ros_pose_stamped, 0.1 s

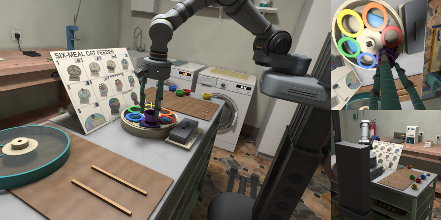R 518 386 102, 0 0 -100, -88 -47 -1, 56. Base. Camera 218 1019 409, 33 -86 -39, -90 -41 13
pose: {position: {x: 0.5178, y: 0.3855, z: 0.1017}, orientation: {x: -0.858, y: 0.513, z: -0.001, w: 0.003}}
gripper: {position: 0.0557}
base: {forward: 0.0000, left: 0.0000, turn_left: 0.000}

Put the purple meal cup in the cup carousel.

pose: {position: {x: 0.5182, y: 0.3827, z: 0.0877}, orientation: {x: -0.859, y: 0.513, z: -0.001, w: 0.003}}
gripper: {position: 0.0521}
